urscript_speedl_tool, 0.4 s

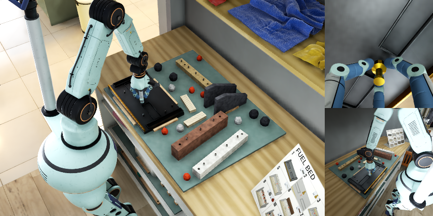R -164 1388 1413, 0 100 1, -83 0 -56, 22, tips 0 -18 147, 16 9 148, -17 10 148. Base. Camera 1436, -3 72 69, 100 5 0

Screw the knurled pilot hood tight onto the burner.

speedl(in_tool([0.000, 0.000, 0.001, 0.00, 0.00, 0.28]), a=5)
rq_move(248)
set_thumb([0.000, 0.036, -0.022])
set_index([-0.049, -0.027, -0.033])
set_middle([0.055, -0.031, -0.033])
set_base([0.000, 0.000, 0.000])
